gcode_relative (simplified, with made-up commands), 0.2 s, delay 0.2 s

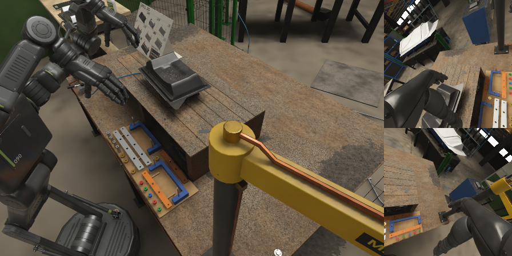R 430 71 639, 0 0 -100, 100 0 0, 96, tips 15 -12 123, 21 106 124, 4 106 125, -13 107 122, -28 104 102. L 367 388 635, 0 0 -100, -100 0 0, 96, tips 15 12 123, 21 -106 124, 4 -106 125, -13 -107 122, -28 -104 102. Base. Camera 788 -460 1090, -13 68 -73, 99 13 -5

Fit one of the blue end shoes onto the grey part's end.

T1 G91 G1 X0.9 Y-0.1 Z-0.2
T2 G91 G1 X0.9 Y-0.1 Z-0.2
M100 (base) -2.2 33.1 -3.5
